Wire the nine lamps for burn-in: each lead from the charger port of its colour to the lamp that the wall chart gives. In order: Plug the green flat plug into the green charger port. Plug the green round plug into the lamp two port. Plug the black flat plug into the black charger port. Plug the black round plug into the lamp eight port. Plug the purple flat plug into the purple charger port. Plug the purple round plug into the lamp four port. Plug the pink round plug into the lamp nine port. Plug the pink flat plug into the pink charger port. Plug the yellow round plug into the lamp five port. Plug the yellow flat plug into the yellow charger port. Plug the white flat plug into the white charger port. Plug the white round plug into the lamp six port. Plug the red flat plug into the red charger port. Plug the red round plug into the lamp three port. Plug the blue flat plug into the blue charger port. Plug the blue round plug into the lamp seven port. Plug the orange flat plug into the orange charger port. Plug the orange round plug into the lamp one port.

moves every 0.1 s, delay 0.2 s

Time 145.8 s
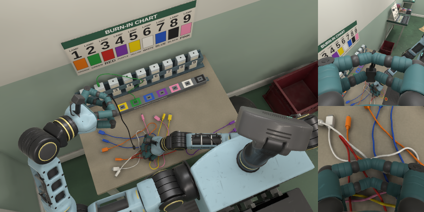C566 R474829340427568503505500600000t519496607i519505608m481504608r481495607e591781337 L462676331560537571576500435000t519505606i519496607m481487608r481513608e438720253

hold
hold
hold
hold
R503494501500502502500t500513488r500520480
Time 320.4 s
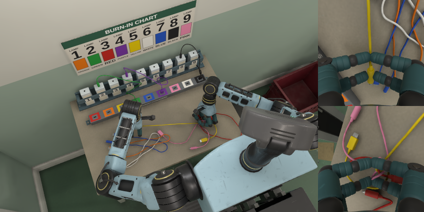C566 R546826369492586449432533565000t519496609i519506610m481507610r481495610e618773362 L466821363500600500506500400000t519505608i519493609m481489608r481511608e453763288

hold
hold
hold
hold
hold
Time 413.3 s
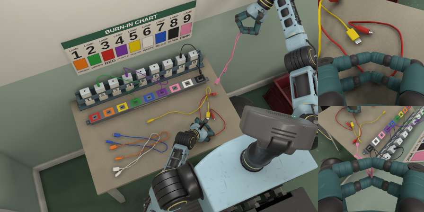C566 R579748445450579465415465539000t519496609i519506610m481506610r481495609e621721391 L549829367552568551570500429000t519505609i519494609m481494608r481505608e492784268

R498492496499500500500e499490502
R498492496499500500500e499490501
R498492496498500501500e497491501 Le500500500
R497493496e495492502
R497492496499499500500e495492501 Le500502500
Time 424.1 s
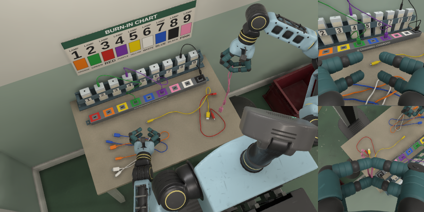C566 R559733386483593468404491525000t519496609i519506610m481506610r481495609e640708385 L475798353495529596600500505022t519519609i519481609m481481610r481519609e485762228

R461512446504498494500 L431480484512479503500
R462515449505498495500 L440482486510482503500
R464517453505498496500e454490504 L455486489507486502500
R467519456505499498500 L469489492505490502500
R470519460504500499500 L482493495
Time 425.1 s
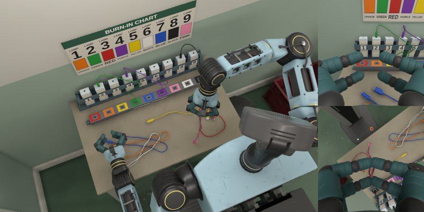C566 R532745349497598481402501521000t519496609i519506610m481506610r481495609e605701390 L439788346462509592592500538022t519519609i519481609m481481610r481519609e491763228

R494506489
R498503494
hold
hold
hold
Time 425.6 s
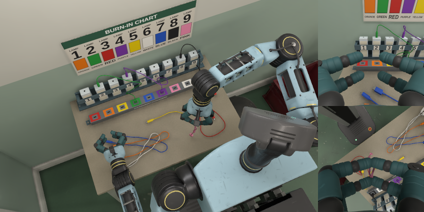C566 R528749344497598483402500521000t519496609i519506610m481506610r481495609e598701388 L439788346462509592592500539022t519519609i519481609m481481610r481519609e491763228

hold
hold
R503500501
hold
hold
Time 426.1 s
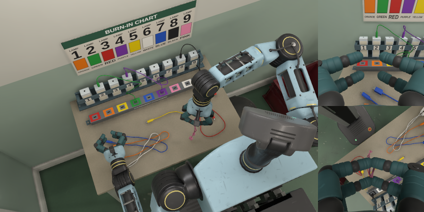C566 R528749344496598483402500521000t519496609i519506610m481506610r481495609e598702388 L439788346462509592592500538022t519519609i519481609m481481610r481519609e491763228

hold
hold
hold
hold
hold
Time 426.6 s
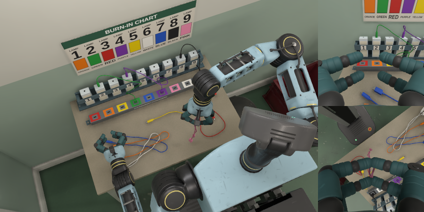C566 R528749344496598483402500521000t519496609i519506610m481506610r481495609e598702388 L439788346462509592592500538022t519519609i519481609m481481610r481519609e491763228

hold
hold
hold
hold
hold
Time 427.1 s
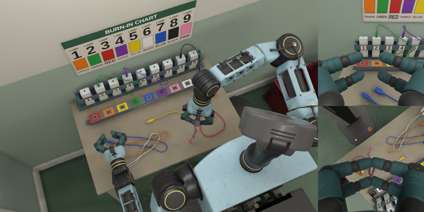C566 R528749344496598483402500521000t519496609i519506610m481506610r481495609e598702388 L439788346462509592592500538022t519519609i519481609m481481610r481519609e491763228

hold
hold
hold
hold
hold
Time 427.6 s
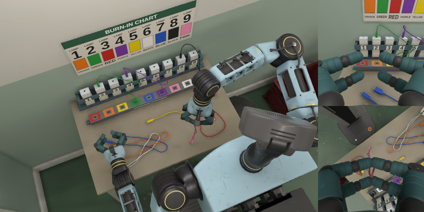C566 R528749344496598483402500521000t519496609i519506610m481506610r481495609e598702388 L439788346462509592592500538022t519519609i519481609m481481610r481519609e491763228

hold
hold
hold
hold
hold
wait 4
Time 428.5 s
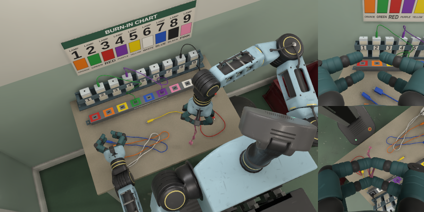C566 R528749344496598483402500521000t519496609i519506610m481506610r481495609e598702388 L439788346462509592592500538022t519519609i519481609m481481610r481519609e491763228

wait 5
R501509501
R500518502
R499527504e498509501
R496531505
R491534507500499500500
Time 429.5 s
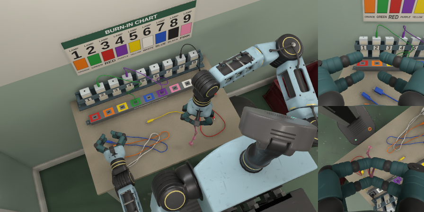C566 R528751345497598482402500521000t519496609i519506610m481506610r481495609e598703389 L439788346462509592592500538022t519519609i519481609m481481610r481519609e491763228

R486535510501498500500
R480535514501496500500
R476534517501494501500
R475535521500494501500
R476536524500494501500
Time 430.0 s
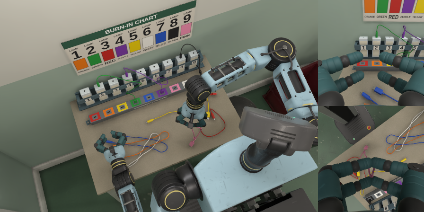C566 R523765348498598483402501519000t519496609i519506610m481506610r481495609e595709389 L439788346462509592592500539022t519519609i519481609m481481610r481519609e491763228

R482538529500495501500
R489540533500497501500e494520498
R497542536499499501500e502520500 Le502501501
R503543538498500501500e506520501
R509544540498502501500
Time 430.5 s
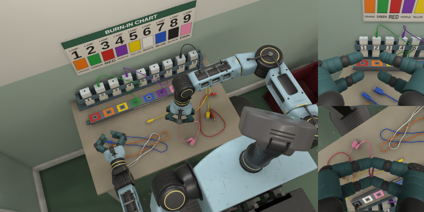C566 R514780358499598481401501511000t519496609i519506610m481506610r481495609e589717387 L439788346462509592592500539022t519519609i519481609m481481610r481519609e491763228

R513543540498503501500
R516542539498504501500
R517540537497504501500
R519538536498505501500
R519537534498505501500
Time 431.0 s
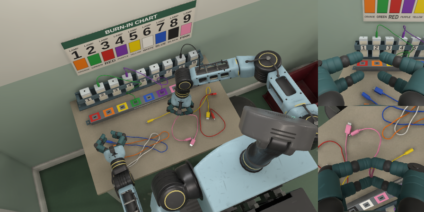C566 R516798374498597478401501514000t519496609i519506610m481506610r481495609e592726388 L439788346462509592592500538022t519519609i519481609m481481610r481519609e492763228

R521536532499506501500
R521535530499506501500
R521533527500505501500
R521531525500505500500e507513498
R520529522500505500500e506511498
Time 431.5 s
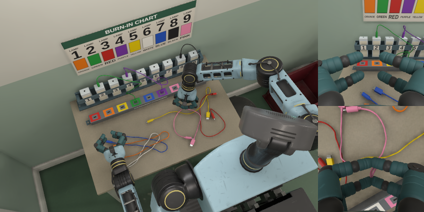C566 R524813388495597474402501521000t519496609i519506610m481506610r481495609e597735387 L439788346462509592592500538022t519519609i519481609m481481610r481519609e492763228

R519526520501505500500
R517524518501504500500
R516521515501504500500
R511514510
hold
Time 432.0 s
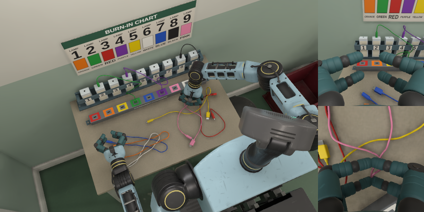C566 R531826398493596474404501527000t519496609i519506610m481506610r481495609e600740386 L439788346462509592592500538022t519519609i519481609m481481610r481519609e492763228

hold
hold
hold
hold
Rt500504496i500492493m500492493r500507494
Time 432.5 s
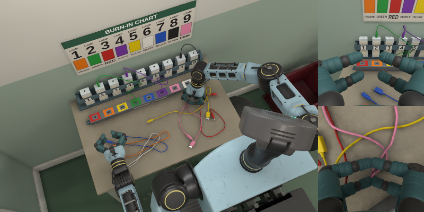C566 R534829400493597475405501530000t519496609i519506610m481506610r481495609e600742386 L439788346462509592592500538022t519519609i519481609m481481610r481519609e492763228

Rt500496498i500501496m500501496r500498497
Rt500488500i500510499m500510499r500489500
Rt500487501i500513500m500513500r500486501
Rt500490501
hold
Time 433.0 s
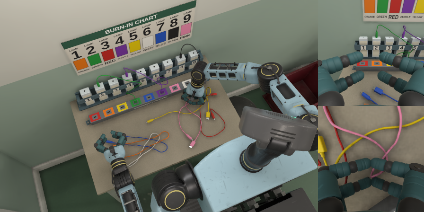C566 R534829400493597475405501530001t519491608i519508608m481508608r481492608e600742386 L439788346462509592592500538022t519519609i519481609m481481610r481519609e492763228

hold
hold
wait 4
R502496500
R504492501
R508481501
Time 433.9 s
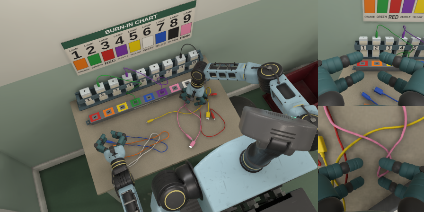C566 R534829400493597475405501530022t519481609i519519610m481519609r481481610e600742386 L439788346462509592592500538022t519519609i519481609m481481610r481519609e492763228

R512470501
R514460500
R515456499e525474509
R512463498
R508477499
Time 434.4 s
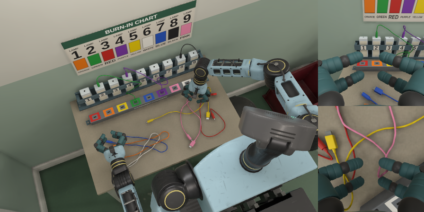C566 R537821401493597475405500530022t519481609i519519609m481519609r481481610e606737388 L439788346462509592592500538022t519519609i519481609m481481610r481519609e492763228

R504490499
hold
hold
hold
hold
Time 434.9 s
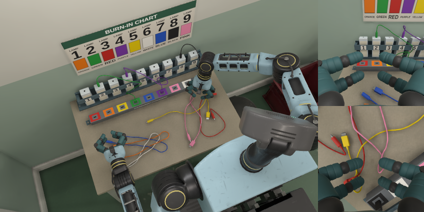C566 R540812401493597475405500530022t519481609i519519609m481519609r481481610e611732390 L439788346462509592592500538022t519519609i519481609m481481610r481519609e492763228

hold
hold
hold
hold
R502493497
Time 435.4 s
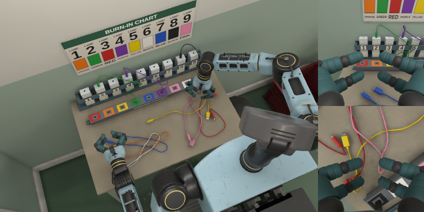C566 R540812401493597475404501530022t519481609i519519609m481519609r481481610e611732390 L439788346462509592592500538022t519519609i519481609m481481610r481519609e492763228

R504485495500501500500
R506474490
R507468487
R507470486
R505477489500499500500
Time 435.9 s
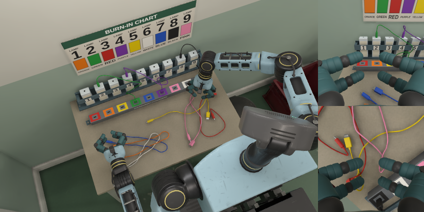C566 R540808400493597475405500530022t519481609i519519609m481519609r481481610e614730390 L439788346462509592592500538022t519519609i519481609m481481610r481519609e492763228

R504486493
hold
hold
hold
L501499499
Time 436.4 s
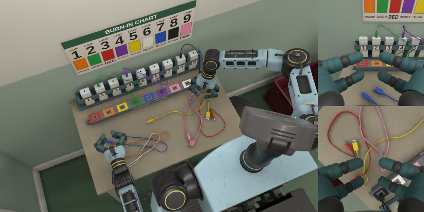C566 R542799396493597476405500530022t519481609i519519609m481519609r481481610e618726391 L439788346462509592592500538022t519519609i519481609m481481610r481519609e492763228

hold
B500504500
B501516500
B502530500
R495499498500500499500 B503540500
R494499497 B503541500
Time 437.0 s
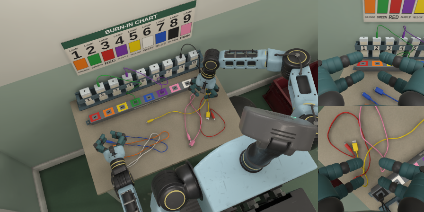C566 R541799395492597475405500530022t519481609i519519609m481519609r481481610e616726390 L438788345462509592592501539022t519519609i519481609m481481610r481519609e489763227

B502534500
B501519500
hold
hold
hold
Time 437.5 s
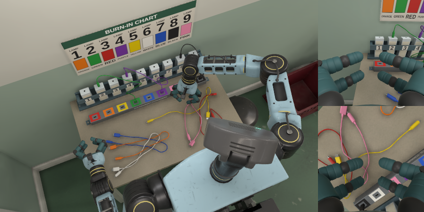C566 R521799389494597475404502530022t519481609i519519609m481519609r481481610e599726384 L419789339462509592592500538022t519519609i519481609m481481610r481519609e473763221

hold
hold
hold
hold
hold
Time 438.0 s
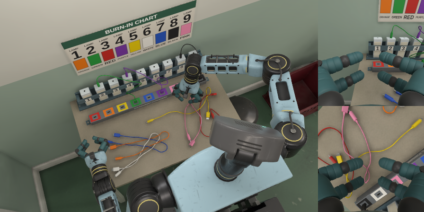C566 R524799389493597475405501530022t519481609i519519609m481519609r481481610e599726384 L421788339462509592592500538022t519519609i519481609m481481610r481519609e473763222

hold
hold
hold
R501499498500505503500
R502498497499512506500
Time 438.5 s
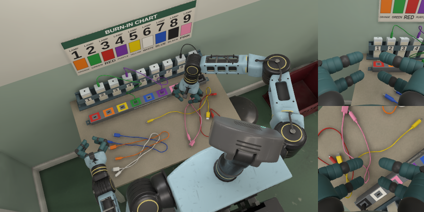C566 R524799389493597475405501530022t519481609i519519609m481519609r481481610e599726384 L421788339462509592592500538022t519519609i519481609m481481610r481519609e473763221

R503499493498522512500
R503501488498530518500
R503505480500534524500
R503508472503534527500
R503509468505530526500
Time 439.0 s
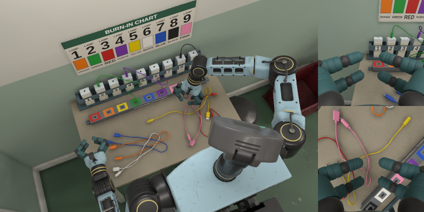C566 R523799388478595477413492548022t519481609i519519609m481519609r481481610e608727383 L421788339462509592592500538022t519519609i519481609m481481610r481519609e473763221

R502510467505525523500
R501509469505520519500
R501509471505517515500
R501510472506517512500
R501510473506518509500
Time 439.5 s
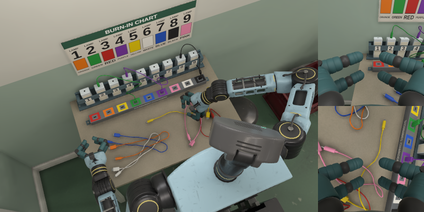C566 R524803377444583499446464576022t519481609i519519609m481519609r481481610e627733374 L421788339462509592592500538022t519519609i519481609m481481610r481519609e473763222

R501511472505523506500
R501511472504529504500e495541482
R502511473502535501500e483545484
R502510475499540498500
R502510478494544495500
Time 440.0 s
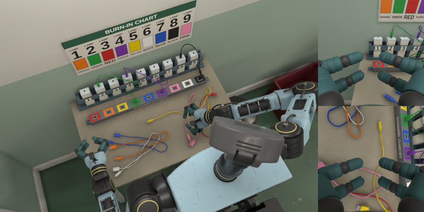C566 R524808367438575522474454585022t519481609i519519609m481519609r481481610e631745367 L421788339462509592592500538022t519519609i519481609m481481610r481519609e473763222

R503510481490547493500
R504510484486549492500e452544482
R504509487483550492500e453538480
R505509490479550493500e458532479
R505509492476550494500e465527477
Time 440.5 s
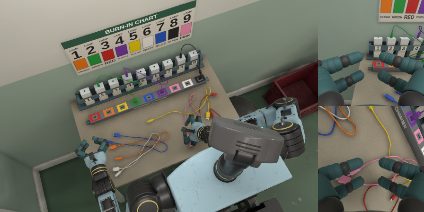C566 R526812359464582545525462589022t519481609i519519609m481519609r481481610e617764360 L421788339462509592592500538022t519519609i519481609m481481610r481519609e473763222

R506510494472549496500e475522477
R506510495471547499500e483517477
R506510497472542501500e492513479
R505511499474536502500e497510482
R504512499481525502500
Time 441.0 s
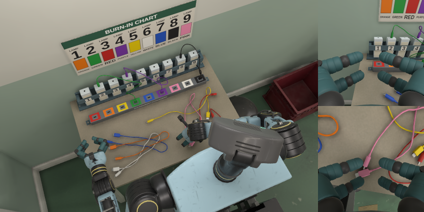C566 R528817356497596526578486561022t519481609i519519609m481519609r481481610e604775351 L421788339462509592592500539022t519519609i519481609m481481610r481519609e473763222

R503512499487515502500
R502508499494507501500
hold
hold
hold
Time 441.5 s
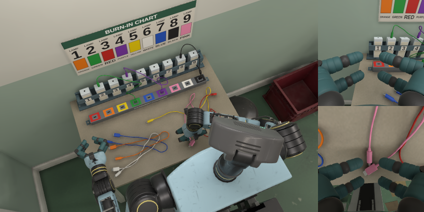C566 R529821355500600500595500531022t519481609i519519609m481519609r481481610e604778346 L421788339462509592592500538022t519519609i519481609m481481610r481519609e473763222

R500495499500495500500
R499490499500488501500
R497485498500476502500
R495483497500466502500
R493484495500457502500
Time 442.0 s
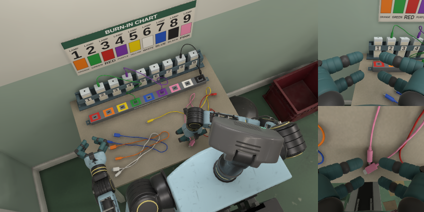C566 R529820354500600500593500538022t519481609i519519609m481519609r481481610e604778346 L421788339462509592592500538022t519519609i519481609m481481610r481519609e473763222

R491487495500452502500e495487523
R491491495499450502500e495486523
R492493496499449502500e495486522
R494496497499449501500e495486520
R495497498499450501500
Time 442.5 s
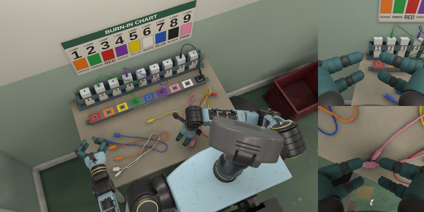C566 R525814353497600499553502585022t519481609i519519609m481519609r481481610e603774354 L421788339462509592592500538022t519519609i519481609m481481610r481519609e473763222

R497499500499450501500
R498499500499450500500
R499500501499450500500
R500501502500450500500
R501502503500450500500
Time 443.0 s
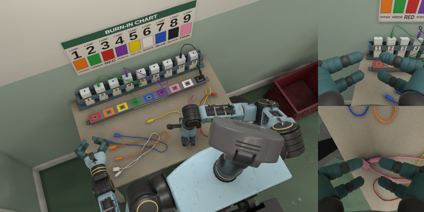C566 R524814352498600496484504599022t519481609i519519609m481519609r481481610e600768361 L421788339462509592592500538022t519519609i519481609m481481610r481519609e473763222

R503502504501450500500
R504503505501450500500
R505503505501451500500
R506504505501451500500
R507505505501451501500e503484513
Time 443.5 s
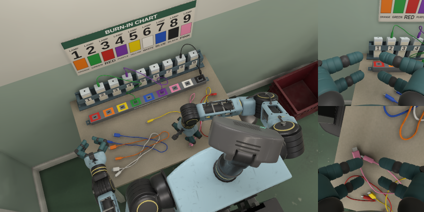C566 R524815354501600497423503564022t519481609i519519609m481519609r481481610e599763367 L421788339462509592592500538022t519519609i519481609m481481610r481519609e473763222

R507506506501451501500
R507508506501452501500
R506509505501456501500
R506510504501462501500
R504510503501473501500
